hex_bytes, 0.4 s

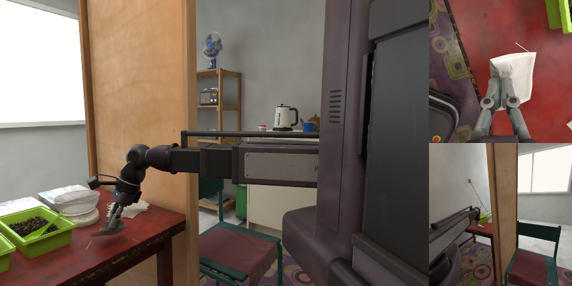R -283 303 665, -40 91 -14, -65 -16 75, 2. Camera 375, 0 12 99, 100 1 0

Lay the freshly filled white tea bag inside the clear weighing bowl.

8BE84E63B800800800FFF
